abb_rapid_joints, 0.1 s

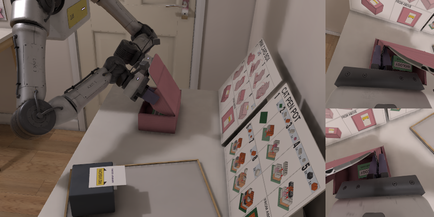R joints 11 46 -50 136 -16 -79 73, 417 -217 931, 85 -7 -52, -12 -99 -6, 2. L joints 43 13 -87 117 -15 -103 87, 424 -29 934, 85 2 -52, 5 -100 5, 2. Torso joints 470. Base. Camera 547 -1199 1473, -9 86 -51, 99 12 3
T_ROB_R: MoveAbsJ [11.4,46.4,-49.9,135.9,-16.2,-79.3,73.2], vmax, fine, tool0;
T_ROB_R: g_MoveTo 2.4;
T_ROB_L: MoveAbsJ [43.1,13.4,-86.7,117.1,-15.1,-103.4,87.4], vmax, fine, tool0;
T_ROB_L: g_MoveTo 2.3;
Set_torso [469.7];
Set_base [0.0,0.0,0.0];

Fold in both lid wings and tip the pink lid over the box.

T_ROB_R: MoveAbsJ [5.0,46.8,-52.5,132.2,-36.6,-70.8,81.8], vmax, fine, tool0;
T_ROB_R: g_MoveTo 3.6;
T_ROB_L: MoveAbsJ [42.1,14.4,-95.0,114.3,-30.2,-101.0,92.8], vmax, fine, tool0;
T_ROB_L: g_MoveTo 3.5;
Set_base [-0.1,0.0,0.0];
